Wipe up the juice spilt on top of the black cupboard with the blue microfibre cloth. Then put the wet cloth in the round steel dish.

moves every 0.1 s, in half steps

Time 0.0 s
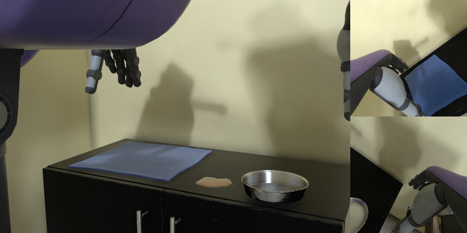C510 R602535474500600500548500588168t526482716i537682718m507683719r478684713l451681680e623519343 L457528538500600500452500412168t526518716i537318718m507317719r478316713l451319680e361542489

R499498496 L498498499t500499500i500501500m500501500r500501500l500501500
R504494499 L502504500t500491501i500509501m500509500r500509500l500506504
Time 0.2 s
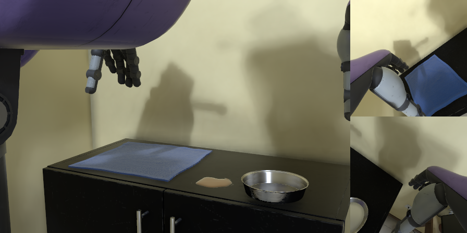C510 R602535474500600500548500588168t526482716i537682718m507683719r478684713l451681680e624519342 L457528538500600500452500412168t526518716i537318718m507317719r478316713l451320680e361542489

R511486504 L509512504500502500500t500488501i500514501m500512500r500512500l500508504e489494507
R525470508 L522530513500508500500t500484501i500514500m500512500r500512500e472486513
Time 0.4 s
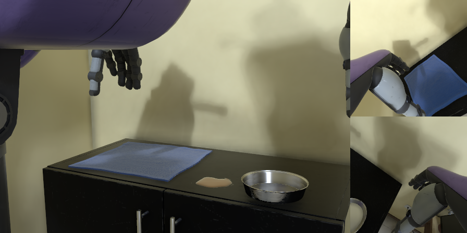C510 R604533475500600500548500588168t526481716i537682718m507683719r478684713l451681680e624518343 L458530539499600500451499413154t527508717i537330720m507327719r478326713l451326683e360541490

R539452515 L533546525500512500500t500487500i500512500m500512500r500512500e475492506
R552436520 L542562531500514498500t500487500i500511500m500512500r500512500e488506493
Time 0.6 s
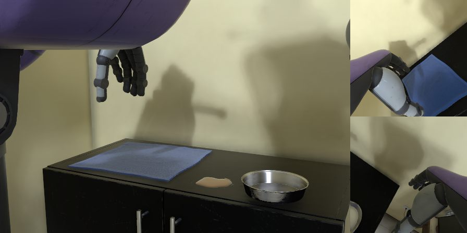C510 R608528477500600499548501588168t526481716i537682718m507683719r478684713l451681680e625516345 L462536542498600499447498415137t527499718i537337719m507334719r478333713l451328684e357540491

R561428522 L550570535501514496500t500494500i500506500m500512500r500512500l500502501
R563428522 L549576533503514495500t500496500i500505500m500505500r500505500
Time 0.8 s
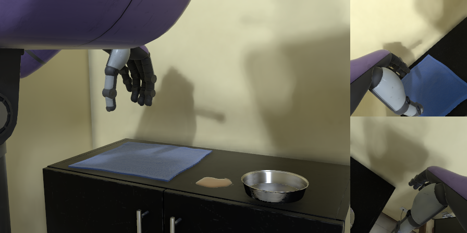C510 R614522479499600499547501588168t526481716i537682718m507683719r478684713l451681680e626511348 L466542545497600498443497418128t527495718i537342719m507340719r478339713l451328684e357541490

R557434521 L547578532504514493500t500498500i500501500m500499500r500503500l500504502
R543450514 L537576524504512493500t500493500i500503500m500499500l501510505
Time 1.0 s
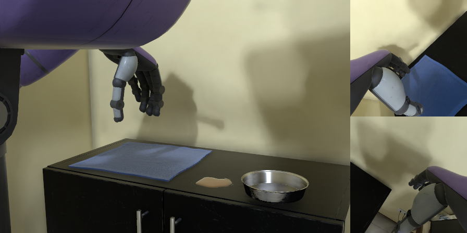C510 R621514482499600498547502588168t526481716i537682718m507683719r478684713l451681680e628506352 L473553550497600498437497422125t527493718i537343719m507340719r478342713l451331686e357542489

R527466508 L525574519504506493500t500499500i500501500m500501500
R513480503 L517570510m500503500
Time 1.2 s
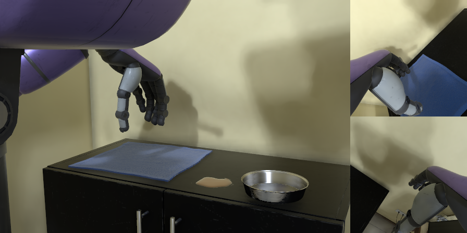C510 R624511483499600499547502588168t526481716i537682718m507683719r478684713l451681680e628504353 L475560552498600498436497424122t527490718i537344719m507341719r478342713l452338689e356544487

L512570505505502495500l500502501
L507558504
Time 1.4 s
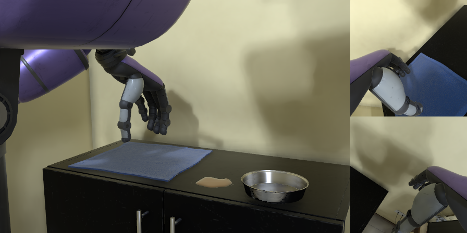C510 R624510483499600499548501588168t526481716i537682718m507683719r478684713l451681680e628504353 L477568552498600498434498425122t527492718i537344719m507343719r478342713l452339689e355547484

L502542501
L500520500
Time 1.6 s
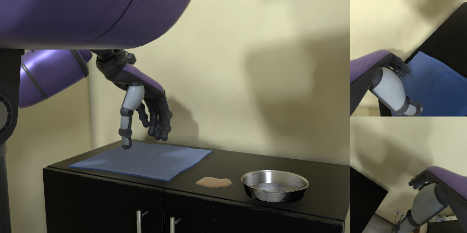C510 R624511483500600500548500588168t526481716i537682718m507683719r478684713l451681680e628504353 L477572553499600499435498424123t527492718i537344719m507343719r478342713l452339690e354548482

hold
L500498498
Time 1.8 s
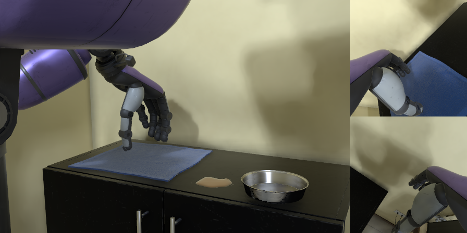C510 R624511483500600500548500588168t526481716i537682718m507683719r478684713l451681680e628504353 L477572553500600500435499424123t527492718i537344719m507343719r478342713l452339690e354549481

hold
hold
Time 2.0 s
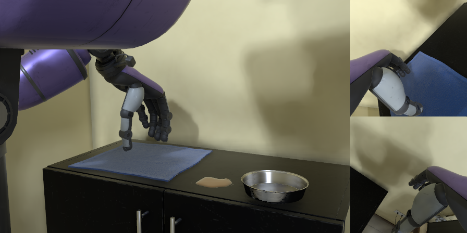C510 R624511483500600500548500588168t526481716i537682718m507683719r478684713l451681680e628504353 L477572553500600500435500424123t527492718i537344719m507343719r478342713l452339690e353549481

hold
hold
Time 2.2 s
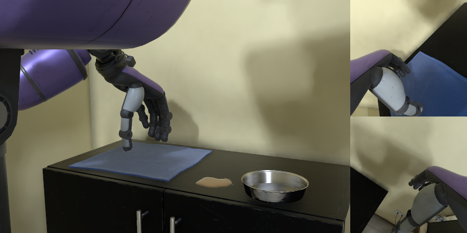C510 R624511483500600500548500588168t526481716i537682718m507683719r478684713l451681680e628504353 L477572553500600500435500424123t527492718i537344719m507343719r478342713l452339690e353549481

R497496497 L498494499
hold
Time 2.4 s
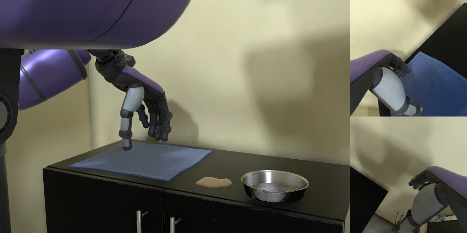C510 R624511483500600500548500588168t526481716i537682718m507683719r478684713l451681680e628504353 L477572553500600500435500424123t527492718i537344719m507343719r478342713l452339690e353549481

hold
L499498496
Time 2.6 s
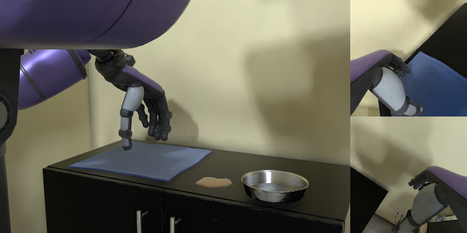C510 R624510483500600500548500588168t526481716i537682718m507683719r478684713l451681680e628504353 L477572553500600500435500424123t527492718i537344719m507343719r478342713l452339690e353549481

hold
L500500498t500495500i500505500m500505500r500505500l500504501
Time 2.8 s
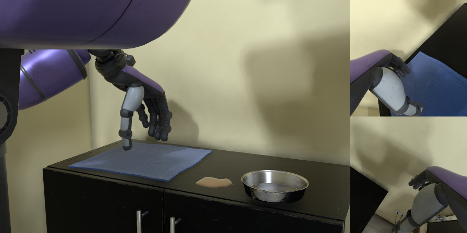C510 R624511483500600500548500588168t526481716i537682718m507683719r478684713l451681680e628504353 L477572553500600500435500424123t527492718i537344719m507343719r478342713l452339690e353549481

L498510499
L498522499t500495500i500505500m500505500r500505500l500505501
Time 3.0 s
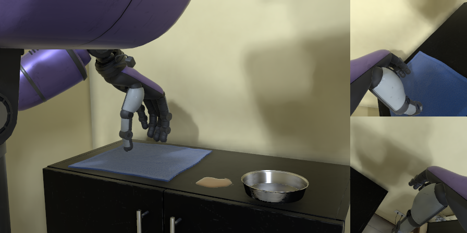C510 R624510483500600500548500588168t526481716i537682718m507683719r478684713l451681680e628504353 L477573553500600500435500424114t527488718i536349719m507347719r478347713l452343691e353549481

L496534499t500496500m500501500r500503500
L496540501t500489500i500506500m500503500
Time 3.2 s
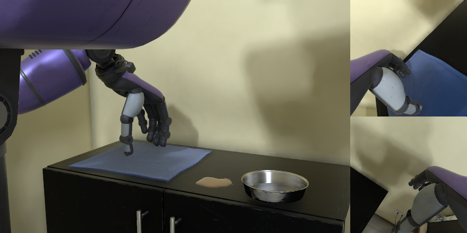C510 R624511483500600500548500588168t526481716i537682718m507683719r478684713l451681680e628504353 L477577553499600500435499424111t527486718i536350719m507348719r478348713l452345691e352550479

L498536499t500496500i500503500m500502500
L500528498t499502500i500499500m500501500
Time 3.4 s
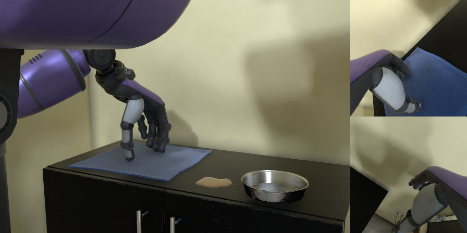C510 R624511483500600500548500588168t526481716i537682718m507683719r478684713l451681680e628504353 L477581553499600499435499424103t527480718i536353719m507350719r478349713l452346691e352552478

L500518498
L499514496
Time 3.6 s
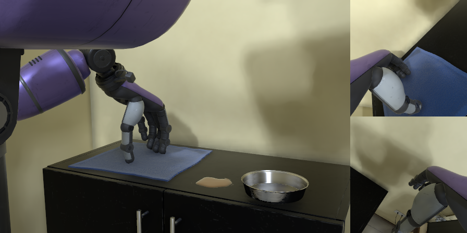C510 R624510483500600500548500588168t526481716i537682718m507683719r478684713l451681680e628504353 L477582553500600500435500424107t526484718i536351719m507351719r478349713l452346691e351552477

L497514497t500503500
Lt500504500i501498500
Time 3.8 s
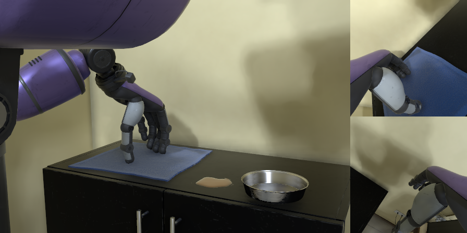C510 R624510483500600500548500588168t526481716i537682718m507683719r478684713l451681680e628504353 L477582553500600500435500424107t526484718i536351719m507351719r478349713l452346691e351552477

Li501497500
Lt500504500m499498501
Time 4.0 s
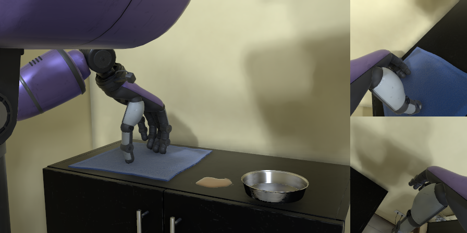C510 R624511483500600500548500588168t526481716i537682718m507683719r478684713l451681680e628504353 L477583553500600500435500424108t526485718i537351719m507351719r478349713l452346691e351552477

Lt500496500i500504500m499504501r500505500l500505500
Li500505500
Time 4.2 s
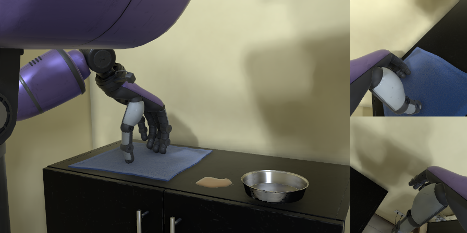C510 R624510483500600500548500588168t526481716i537682718m507683719r478684713l451681680e628504353 L477582553500600500435500424107t526484717i537352719m507352719r478351713l452349691e351552477

Lt500495500i500505500m500505500r500505500l500505500
Li500505500m500505500r500505500l500505500
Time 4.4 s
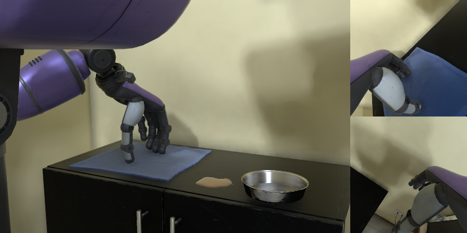C510 R624510483500600500548500588168t526481716i537682718m507683719r478684713l451681680e628504353 L477582553500600500435500424103t526484717i537355719m507354719r478354713l452352691e351552477

Lt500495500i500505500m500505500r500505500l500505500
Lt500495500i500505500m500505500r500505500l500505500
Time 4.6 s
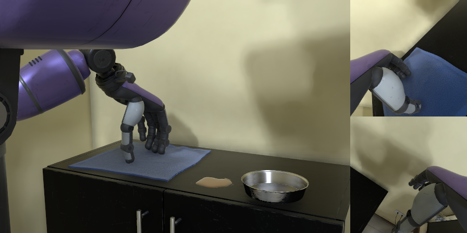C510 R624510483500600500548500588168t526481716i537682718m507683719r478684713l451681680e628504353 L477582553500600500435500424100t526483717i536358719m507356719r478358713l452356691e351552477

Lt500495500i500505500m500505500r500505500l500505500
Lt501494500i500505500m500505500r500505500l500505500
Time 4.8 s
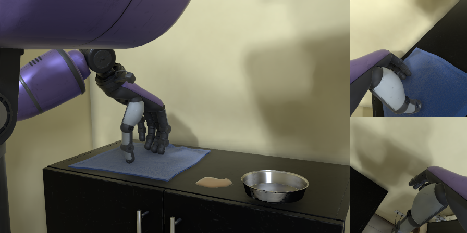C510 R624510483500600500548500588168t526481716i537682718m507683719r478684713l451681680e628504353 L477583553500600500435500424096t526482717i536360719m507359719r478360713l452359691e351552477

Li500505500m500504500r500505500l500505500
Lt501494500i500505500m500504500r500505500l500505500
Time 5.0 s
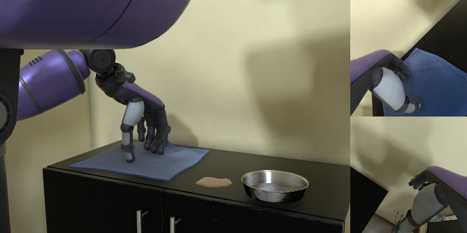C510 R624510483500600500548500588168t526481716i537682718m507683719r478684713l451681680e628504353 L477583553500600500435500424093t526480717i536361719m507360719r479363713l452361691e351552477

Lt501494500i500505500m500504500r500505500l500505500
Li500505500m500504500r500505500l500505500
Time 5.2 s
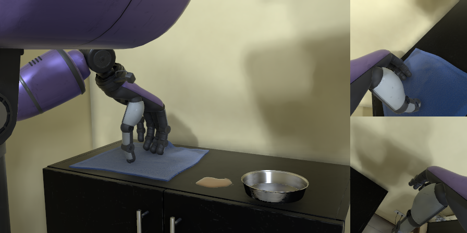C510 R624510483500600500548500588168t526481716i537682718m507683719r478684713l451681680e628504353 L477582553500600500435500424089t526478717i536364719m507363719r479367713l452365691e351552477

Lt500494500i500505500m500504500r500505500l500505500
Lt500494500i500505500m500504500r500505500l500505500
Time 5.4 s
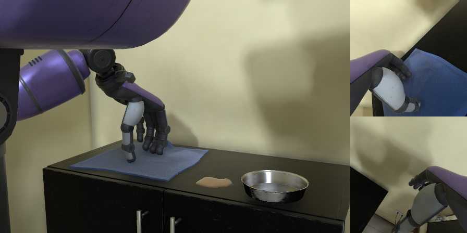C510 R624510483500600500548500588168t526481716i537682718m507683719r478684713l451681680e628504353 L477582553500600500435500424086t526477717i536365719m507365719r479369713l452367691e351552477

Li500505500m500504500r500505500l500505500
Lt501494500i500505500m500504500r500505500l500505500
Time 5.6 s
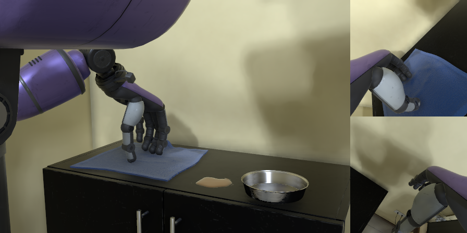C510 R624510483500600500548500588168t526481716i537682718m507683719r478684713l451681680e628504353 L477582553500600500435500424081t526475717i536368719m507367719r479373713l452371691e351552477

Lt501494501i500505500m500504501r500505500l500505500
Lt501494501i500505500m500504501r500505500l500505500
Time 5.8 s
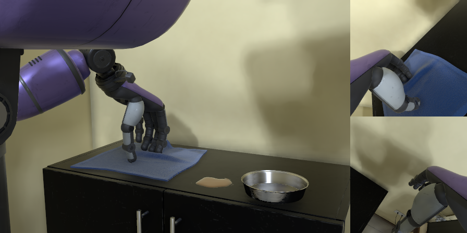C510 R624510483500600500548500588168t526481716i537682718m507683719r478684713l451681680e628504353 L477582553500600500435500424078t526474718i536370719m507370719r479376713l452375691e351552477

Lt501494500i501505500m500504500r500505500l500505500
Lt500492500i501505500m500505500r500505500l500505500
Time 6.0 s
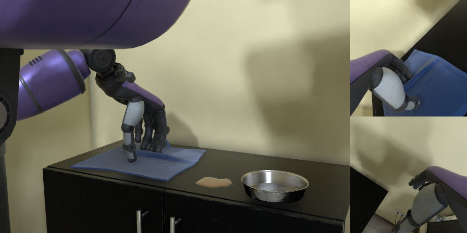C510 R624510483500600500548500588168t526481716i537682718m507683719r478684713l451681680e628504353 L477582553500600500435500424073t526472718i537373719m507372719r479379713l452378691e351552477

Li500505500m500505500r500505500l500505500
Lt500493500i500505500r500505500l500505500
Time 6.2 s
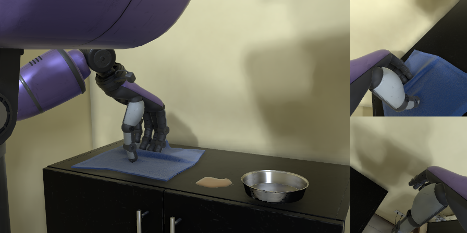C510 R624510483500600500548500588168t526481716i537682718m507683719r478684713l451681680e628504353 L477582553500600500435500424068t526469718i537376719m507375719r479383713l451381691e351552477

Lt501498500i500505500m500504500r499505500l500505500
Li500505500m500504500r499505500l500505500
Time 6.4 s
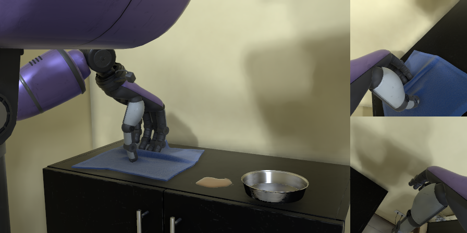C510 R624510483500600500548500588168t526481716i537682718m507683719r478684713l451681680e628504353 L477582553500600500435500424065t526469718i537378719m507377719r478386713l451384691e351552477

Li500505500m500504500r500505500l500505500
Li500505500m500504500r500505500l500505500
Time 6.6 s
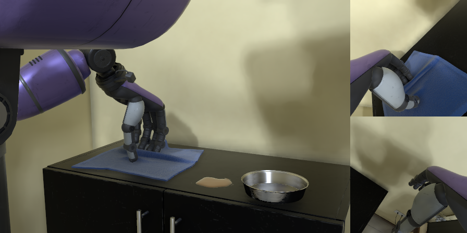C510 R624510483500600500548500588168t526481716i537682718m507683719r478684713l451681680e628504353 L477582553500600500435500424063t526469718i537381719m507380719r478389713l451387691e351552477

Li500505500m500504501r500505500l501505500
Li500505500m500504501r500505500l501505500
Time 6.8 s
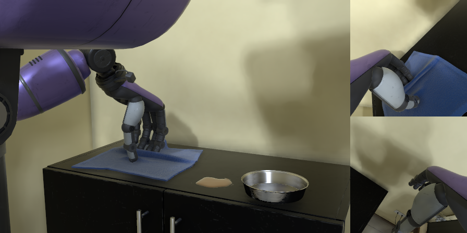C510 R624510483500600500548500588168t526481716i537682718m507683719r478684713l451681680e628504353 L477582553500600500435500424060t526469718i537384719m507382719r478392713l452390691e351552477

Li500505500m500504500r500505500l500505500
Li500505500m500505500r500505500l500505500
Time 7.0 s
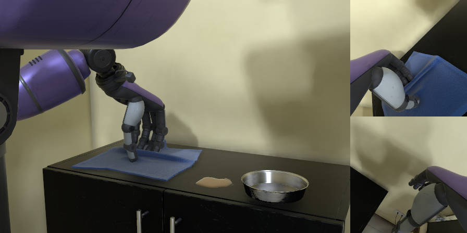C510 R624510483500600500548500588168t526481716i537682718m507683719r478684713l451681680e628504353 L477582553500600500435500424057t526469718i537386719m507385719r478395713l452394691e351552477

Li500505500m500505500r500505500l500505500
Li500505500m500505500r500505500l500505500
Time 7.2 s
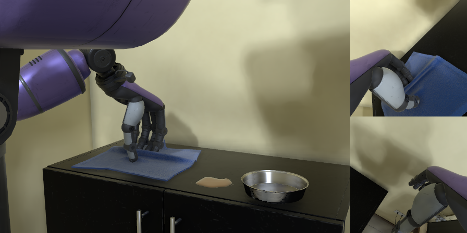C510 R624510483500600500548500588168t526481716i537682718m507683719r478684713l451681680e628504353 L477582553500600500435500424054t526469718i537389719m507388719r478398713l452397691e351552477

Li500505500m500505500r500505500l500505500
Li500505500m500505500r500505500l500505500
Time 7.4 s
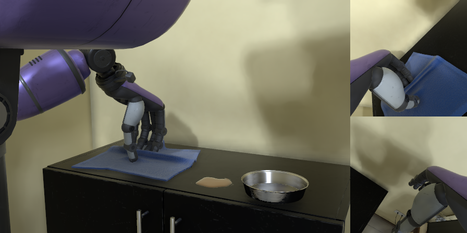C510 R624510483500600500548500588168t526481716i537682718m507683719r478684713l451681680e628504353 L477582553500600500435500424051t526469718i537392719m507391719r478401713l452400691e351552477

Li500505500m500505500r500505500l500505500
Li500505500m500505500r500505500l500505500
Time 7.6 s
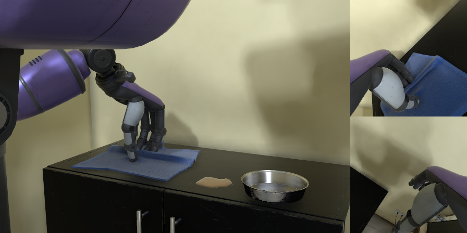C510 R624510483500600500548500588168t526481716i537682718m507683719r478684713l451681680e628504353 L477582553500600500435500424049t526469718i537394719m507394719r478404713l452402691e351552477

Li500505500m500504500r500505500l500505500
Li500505500m500504500r500506500l500504500
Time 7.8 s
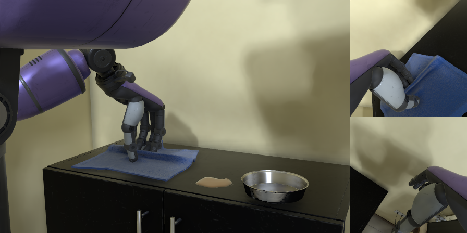C510 R624510483500600500548500588168t526481716i537682718m507683719r478684713l451681680e628504353 L477582553500600500435500424045t526469718i537398719m507397719r478408713l451406691e351552477

Li500505500m500504500r500505500
Li500505500m500504500
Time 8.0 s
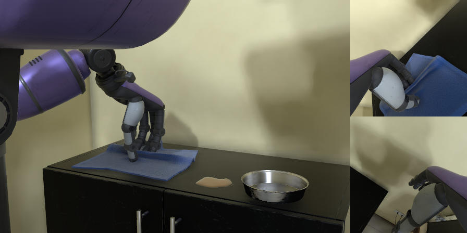C510 R624510483500600500548500588168t526481716i537682718m507683719r478684713l451681680e628504353 L477582554500600500435500424042t526469718i537401720m507400719r478411713l451408691e351552477

Li500505500m500504501
Li500505500m500504501
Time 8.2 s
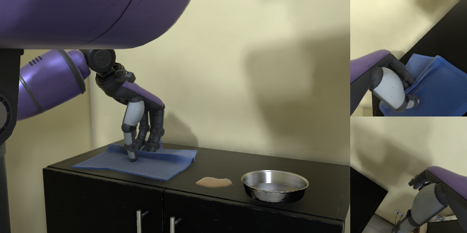C510 R624510483500600500548500588168t526481716i537682718m507683719r478684713l451681680e628504353 L477582554500600500435500424040t526469718i536404720m507402719r478412713l451408691e351552477

Li500505500m500505500
L497514495i500506500m500505500
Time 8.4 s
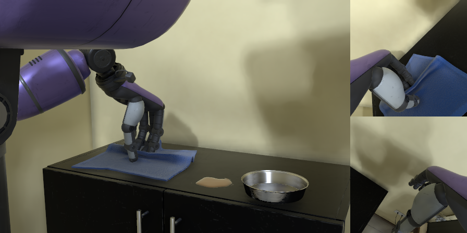C510 R624510483500600500548500588168t526481716i537682718m507683719r478684713l451681680e628504353 L477582554500600500435500424036t526469718i536407720m507405719r478412713l451408691e351552477

Li500506500m500505500
Li500505500m500505500
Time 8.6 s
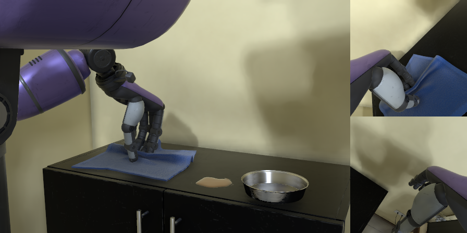C510 R624510483500600500548500588168t526481716i537682718m507683719r478684713l451681680e628504353 L477582554500600500435500424033t526469718i536411720m507409719r478412713l451408691e351552477

Lm500505500
Lt501479498i500505498m500501499
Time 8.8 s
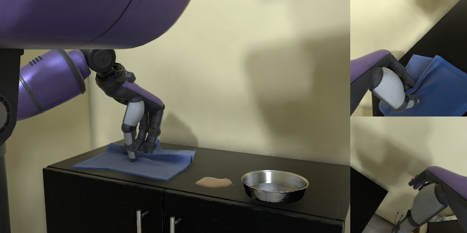C510 R624510483500600500548500588168t526481716i537682718m507683719r478684713l451681680e628504353 L477582553500600500435500424029t526468718i536414719m507412719r478412713l451408691e351552477

Lt502465495i499511496m500504498
Lt504453489i498516493m500507496
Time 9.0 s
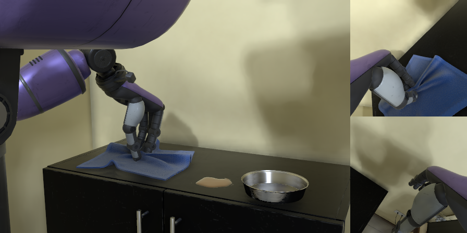C510 R624510483500600500548500588168t526481716i537682718m507683719r478684713l451681680e628504353 L477583553499600499435499424007t526448716i536418718m507413718r478412713l451408691e351552477

Lt504462489i498515493m500509496
Lt503466490m501508497
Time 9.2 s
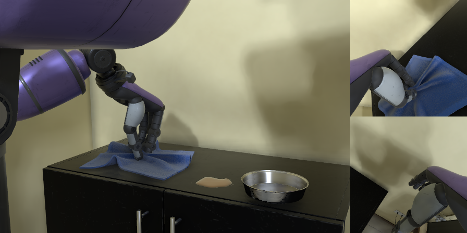C510 R624510483500600500548500588168t526481716i537682718m507683719r478684713l451681680e628504353 L477583553500600500435499424003t526445716i535416718m507416716r478412713l451408691e351552477

hold
Lt504467490
